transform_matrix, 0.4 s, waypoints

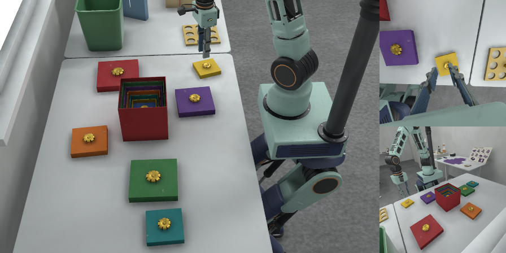R 270 -339 915, 0 1 -100, 29 -96 -1, 35. Base. Camera 385 997 1857, -3 -70 -71, -100 5 0
matrix: 0.956 0.294 -0.003 0.270 0.294 -0.956 0.009 -0.339 0.000 -0.009 -1.000 0.915; gripper: 0.035
base: 0.000 0.000 0.000

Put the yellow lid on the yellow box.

matrix: 0.953 0.302 -0.005 0.254 0.302 -0.953 0.000 -0.360 -0.005 -0.002 -1.000 0.890
